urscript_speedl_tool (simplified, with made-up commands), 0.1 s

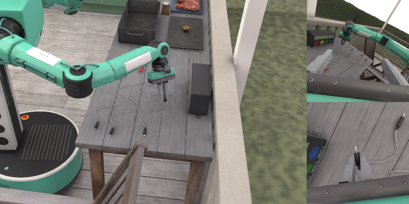R 93 971 1215, 17 94 -31, -87 -1 -50, 12. L -201 726 1697, 40 8 -91, -88 -25 -41, 110. Base. Camera 1054, 3 64 77, 100 -5 0

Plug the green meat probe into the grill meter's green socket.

right: speedl(in_tool([-0.045, -0.079, -0.012, 0.23, -0.07, -0.63]), a=5)
right: rq_move(255)
left: speedl(in_tool([0.000, 0.000, 0.000, 0.00, 0.00, 0.00]), a=5)
left: rq_move(0)
set_base([0.000, 0.000, 0.00])
